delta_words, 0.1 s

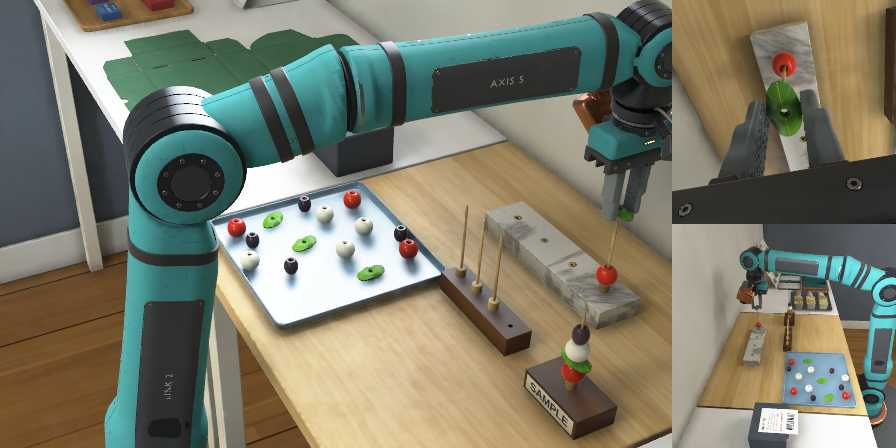R 365 665 1006, 0 100 0, -90 0 -44, 26. Camera 834, 0 57 82, 100 0 0

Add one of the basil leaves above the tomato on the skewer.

R left 1 down 2 close 2
